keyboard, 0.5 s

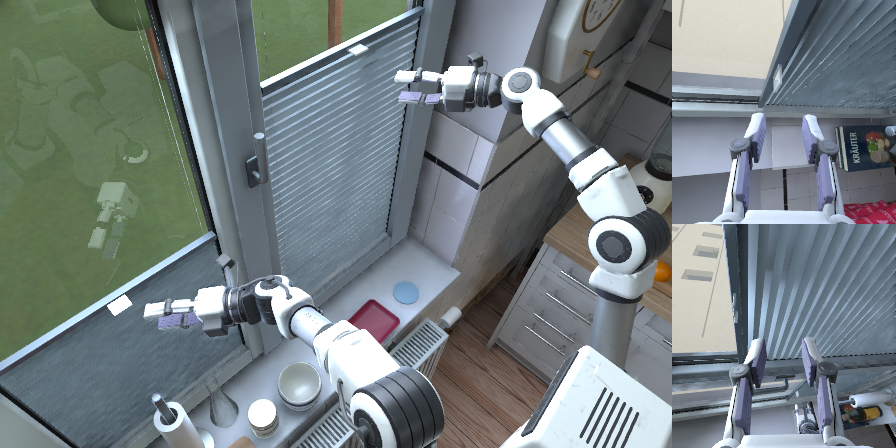R 150 557 835, -90 23 37, 28 96 6, 38. L -299 781 441, -97 23 -3, 22 97 12, 39. Camera 2169, 2 76 65, 100 -2 0

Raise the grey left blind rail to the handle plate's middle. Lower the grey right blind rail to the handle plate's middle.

R> a34 r40 w7 k2 e8 j13 L> a12 f7 w6 k5 e7 j11
